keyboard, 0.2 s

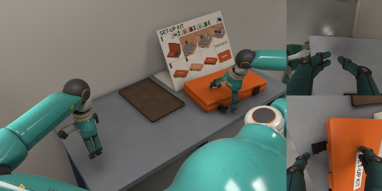R 308 688 886, -15 94 30, -42 -34 85, 126, tips 0 -72 146, 12 71 147, -12 71 147. L -202 635 568, 0 100 1, -56 -1 83, 16, tips 0 17 145, 12 -16 147, -12 -16 146. Base. Camera 744, -3 60 80, 100 5 0

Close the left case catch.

R> a16 r4 w8
